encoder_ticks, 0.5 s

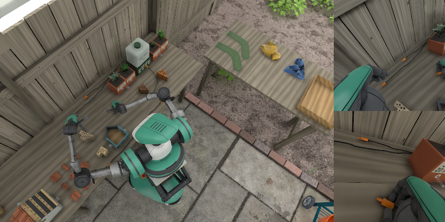R joints 110 15 -100 93 -127 73 -74, 596 76 -3, 5 23 -97, 97 -25 -1, 7, tips 17 30 106, 18 60 108, 7 44 74, -10 41 66, -22 39 60. L joints 112 75 -47 102 95 -99 33, 490 336 307, -1 -23 -97, -100 1 1, 96, tips 15 12 123, 21 -106 124, 4 -106 125, -13 -107 122, -28 -104 102. Torso joints 124. Base. Camera -208 286 1678, 29 -31 -91, -59 -80 8
3297,2218,915,3106,607,2881,1203,7,17,30,106,18,60,108,7,44,74,-10,41,66,-22,39,60,3322,2902,1514,3212,3125,927,2427,96,15,12,123,21,-106,124,4,-106,125,-13,-107,122,-28,-104,102,124,0,0,2048

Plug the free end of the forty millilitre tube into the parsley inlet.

3298,2217,916,3106,608,2882,1203,0,21,55,92,24,37,92,7,44,71,-10,41,64,-21,39,57,3322,2902,1514,3212,3125,927,2427,96,15,12,123,21,-106,124,4,-106,125,-13,-107,122,-28,-104,102,124,0,0,2048
